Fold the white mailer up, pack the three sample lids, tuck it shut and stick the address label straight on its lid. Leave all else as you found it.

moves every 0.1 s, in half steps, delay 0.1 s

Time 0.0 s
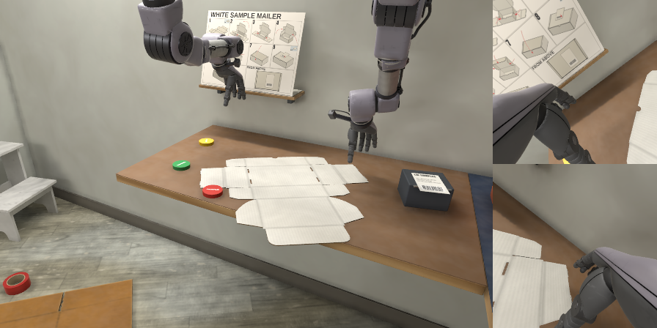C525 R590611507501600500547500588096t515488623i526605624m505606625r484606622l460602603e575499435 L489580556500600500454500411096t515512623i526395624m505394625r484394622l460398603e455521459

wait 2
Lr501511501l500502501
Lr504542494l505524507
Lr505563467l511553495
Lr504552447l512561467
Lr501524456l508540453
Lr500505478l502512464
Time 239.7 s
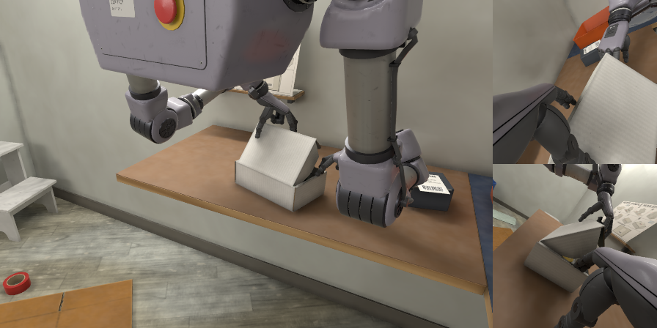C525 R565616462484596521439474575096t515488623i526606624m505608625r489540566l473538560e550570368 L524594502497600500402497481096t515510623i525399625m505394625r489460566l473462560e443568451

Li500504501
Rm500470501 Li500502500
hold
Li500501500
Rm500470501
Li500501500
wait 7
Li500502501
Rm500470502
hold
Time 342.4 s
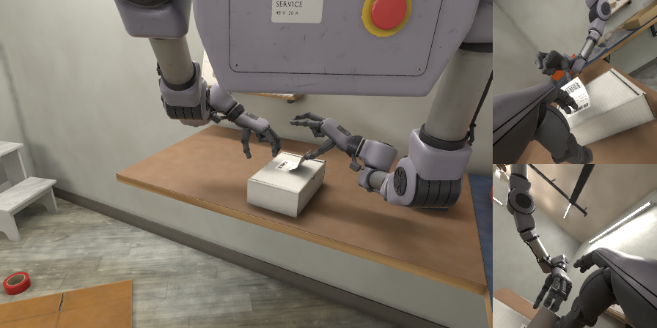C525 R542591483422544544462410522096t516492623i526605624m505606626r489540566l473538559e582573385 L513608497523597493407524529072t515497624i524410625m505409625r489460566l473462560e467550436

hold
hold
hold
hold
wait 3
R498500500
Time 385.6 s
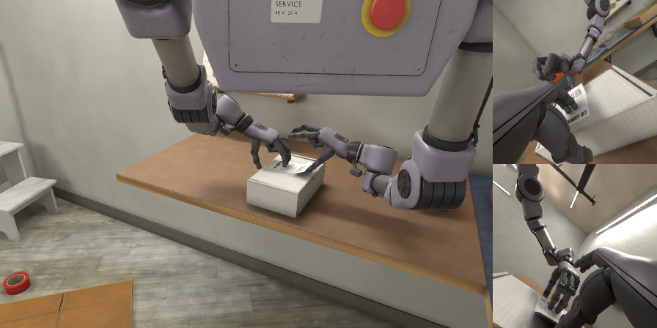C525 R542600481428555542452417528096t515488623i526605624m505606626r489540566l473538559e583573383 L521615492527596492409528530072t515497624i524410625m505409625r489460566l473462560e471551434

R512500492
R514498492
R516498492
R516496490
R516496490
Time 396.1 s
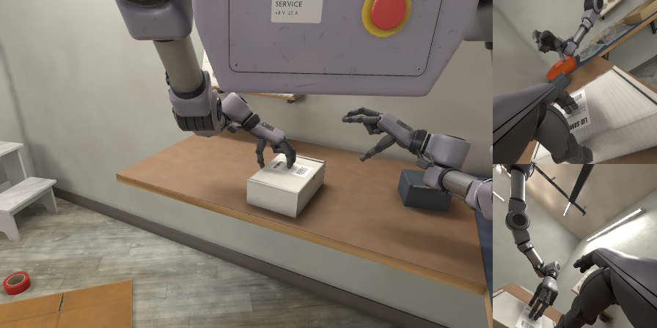C525 R574582463427550546457414526096t515488623i526605624m505606626r489540566l473538559e611567361 L524614490520598494407521530072t515497624i524410625m505409625r489460566l473462560e474554431

L514478492504500520500
L526476485507500526500
L534486483509500528500
L526508485506500520500
L514516492504500510500
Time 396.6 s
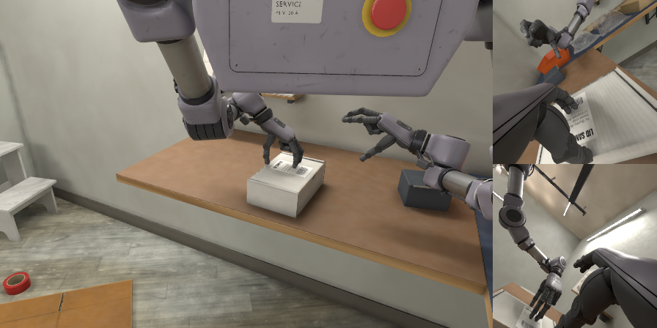C525 R574582463427550546457414526096t515488623i526605624m505606626r489540566l473538559e611567361 L529611487503600499405503531072t515497624i524410625m505410625r489460566l473462560e480557425

L506504494
L514492490
L526492483498500498500
L530502485
L522516487
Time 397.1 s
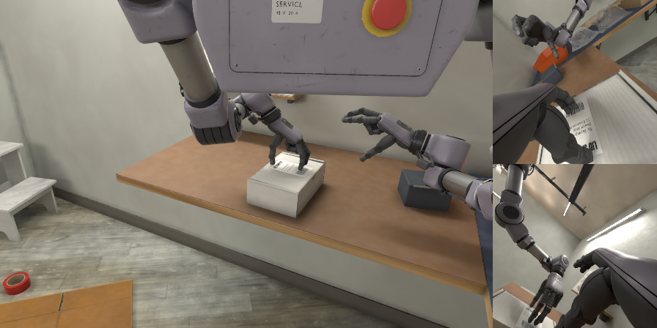C525 R574582463427550546457414526096t515488623i526605624m505606626r489540566l473538559e611567361 L533611485500600500405500531072t515497624i524410625m505410625r489460566l473462560e484558422

L508522494
L500518498
hold
hold
Lt498497500
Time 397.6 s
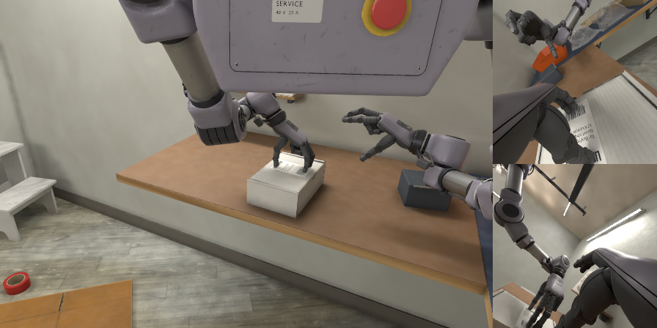C525 R574582463427550546457414526096t515488623i526605624m505606626r489540566l473538559e611567361 L536612484499600501405499530074t517499624i524410625m505410625r489460566l473462560e486558421

Lt497496500
hold
Lm500499501
Lt497495501
hold
Lt496495501
Lt496494501
L496506496498502496500t496497500i500497500m500497500
L494484498496502490500t495501500i501493500m500492500
L482460506496502486500t496507500i501491500m500488499
L457444525496500486500t500512499i501489500m500489500
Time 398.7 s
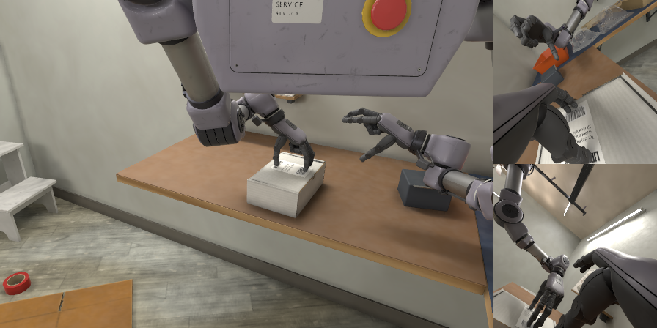C525 R574582463427550546457414526096t515488623i526605624m505606626r489540566l473538559e611567361 L535611484501600500405501530075t513497625i525407625m505406626r489460566l473462560e486559421

L433444538496500488500t503513498i501493500m500491500
L419450544496500488500i501495499m500496500
L417454546496500488500m500498500
L417456548496500488500
L415456548498500490500
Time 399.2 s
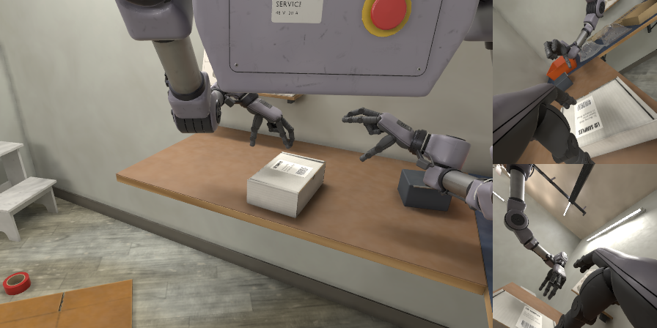C525 R574582463427550546457414526096t515488623i526605624m505606626r489540566l473538559e611567361 L518596494513599496406513530096t515512623i526397625m505394625r489460566l473462560e473555430

L413456548498500490500
L415456546496500490500
L417458546496500490500
L429462540498500492500
L457478523
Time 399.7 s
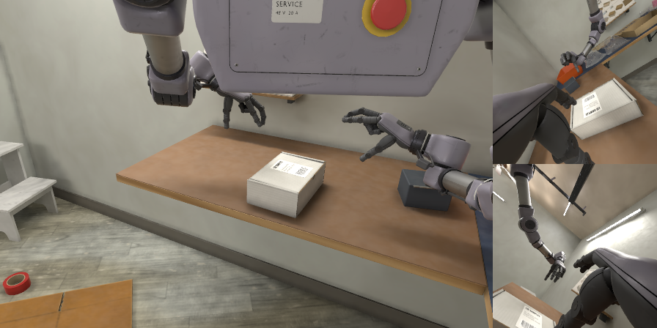C525 R574582463427550546457414526096t515488623i526605624m505606626r489540566l473538559e611567361 L496585506522597493407523530096t515512623i526398625m505393625r489460566l473462560e459543442

hold
L502502498500500500500
hold
hold
hold
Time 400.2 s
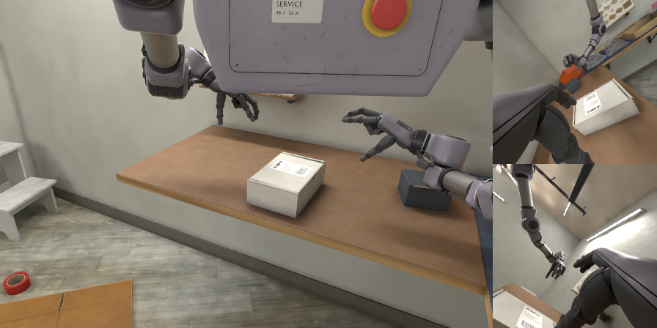C525 R574582463427550546457414526096t515488623i526605624m505606626r489540566l473538559e611567361 L493583508523597493408524530096t515512623i526397625m505393625r489460566l473462560e456539445

hold
hold
hold
hold
hold
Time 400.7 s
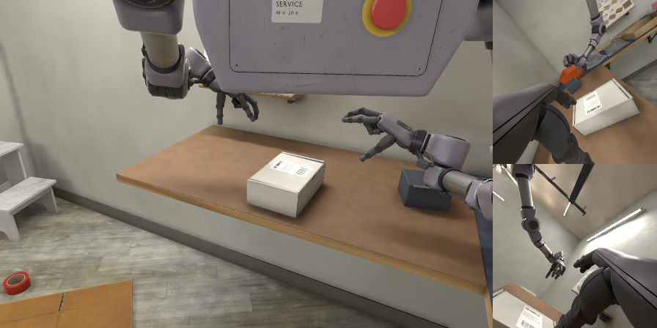C525 R574582463427550546457414526096t515488623i526605624m505606626r489540566l473538559e611567361 L493583508523597493408524530096t515512623i526397625m505393625r489460566l473462560e456539445

hold
hold
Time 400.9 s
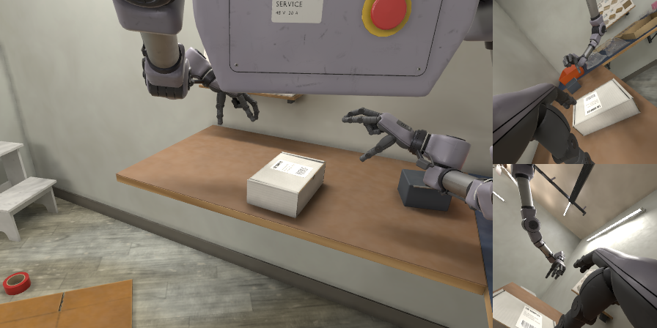C525 R574582463427550546457414526096t515488623i526605624m505606626r489540566l473538559e611567361 L493583508523597493408524530096t515512623i526397625m505393625r489460566l473462560e456539445

hold
hold
hold
hold
hold
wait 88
done
